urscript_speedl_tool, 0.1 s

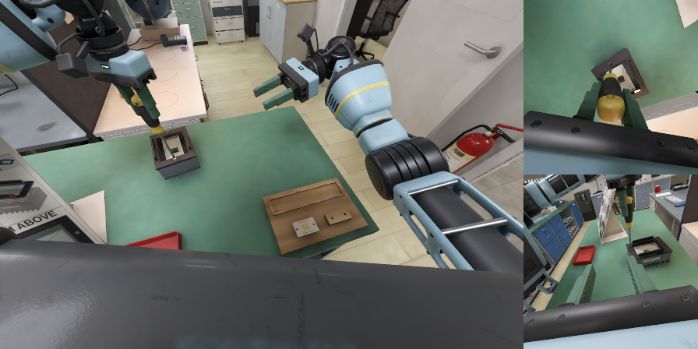R 4 242 404, -88 26 -40, -41 0 91, 50. L -273 251 361, 0 100 -1, -95 0 30, 33. Base. Head 4 55. Camera 489, 0 82 58, 100 0 0

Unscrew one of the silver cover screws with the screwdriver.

speedl(in_tool([0.000, 0.000, 0.000, 0.00, 0.00, 0.00]), a=5) # right
rq_move(139) # right
speedl(in_tool([0.001, 0.004, 0.016, 0.01, 0.00, -1.13]), a=5) # left
rq_move(254) # left
set_base([0.000, 0.000, 0.00])
set_head([0.00, 0.00])
